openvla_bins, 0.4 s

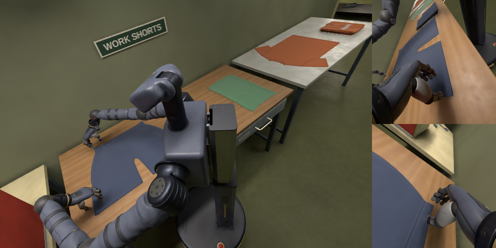R -623 136 1187, 15 71 69, -86 44 -26, 45, tips 15 17 124, 21 76 126, 4 77 125, -12 78 122, -28 80 109. L -468 407 882, 16 71 69, -61 62 -50, 45, tips 15 -17 124, 21 -77 126, 4 -77 126, -12 -77 122, -28 -80 109. Base. Camera 1013, -16 -71 -69

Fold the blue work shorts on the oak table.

125 135 132 127 127 126 119 128 128 128 128 128 128 128 128 128 128 128 128 128 128 128 129 133 130 130 135 135 119 128 128 128 128 128 128 128 128 128 128 128 128 128 128 128 128 128 128
